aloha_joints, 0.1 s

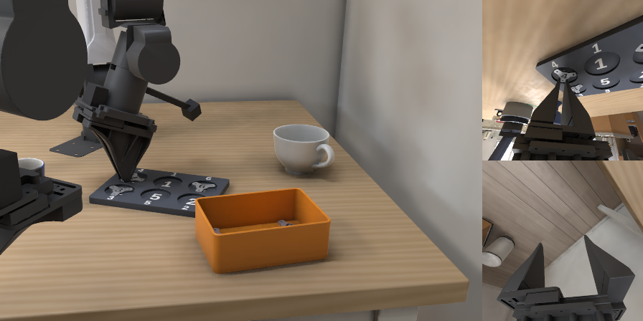R joints 0 24 74 81 89 1, 398 -297 127, 2 1 -100, 1 100 1, 75. L joints 36 -8 135 50 68 -82, 226 152 19, -17 -34 -93, 88 -47 1, 9. Camera 742 -515 363, -41 84 -36, 89 45 2
[0.623, -0.148, 2.363, 0.867, 1.188, -1.429, 0.12, 0.003, 0.418, 1.290, 1.417, 1.562, 0.013, 1.00]

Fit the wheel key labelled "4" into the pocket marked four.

[0.623, -0.145, 2.362, 0.868, 1.188, -1.428, 0.31, 0.003, 0.418, 1.290, 1.417, 1.562, 0.013, 1.00]
